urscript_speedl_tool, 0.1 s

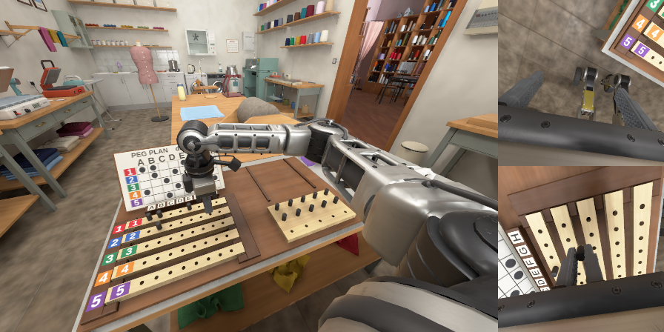R -116 351 331, 0 100 0, 35 0 -93, 12. L -357 258 14, 0 100 0, 81 0 59, 110. Base. Head -36 33. Camera 441, 0 55 84, 100 0 0

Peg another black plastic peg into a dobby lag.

speedl(in_tool([-0.217, -0.068, 0.008, 0.00, 0.00, 0.00]), a=5) # right
rq_move(255) # right
speedl(in_tool([0.000, 0.000, 0.000, 0.00, 0.00, 0.00]), a=5) # left
rq_move(0) # left
set_base([0.000, 0.000, 0.00])
set_head([0.00, 0.00])
